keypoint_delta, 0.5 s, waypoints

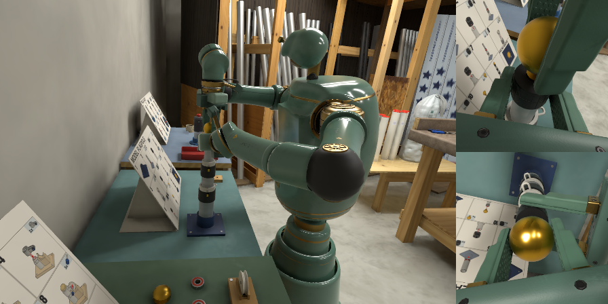R -41 221 828, 0 100 0, 55 0 -84, 42. L -41 264 830, -28 34 90, 95 0 30, 39. Base. Camera 575, 2 33 94, 100 -7 0

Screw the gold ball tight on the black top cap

R501501499493499510505499491 L500500501462501488536501511 B500500500
